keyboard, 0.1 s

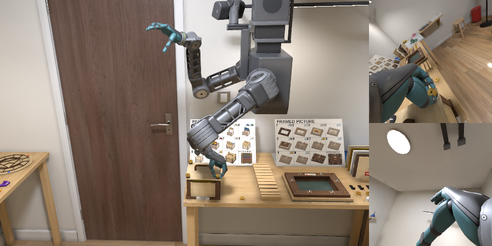R -125 158 1530, -61 34 -71, -48 -88 -1, 96, tips 15 -12 123, 21 106 124, 4 106 125, -13 107 122. L 147 847 1493, -1 100 1, -100 -1 8, 15, tips 16 -32 124, 25 -63 125, 6 -62 125, -10 -43 55. Base. Camera 992, -1 35 94, 100 3 0

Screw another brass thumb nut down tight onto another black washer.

L> z5 thumb 0 3 0 index 0 -2 0 middle 0 -3 0
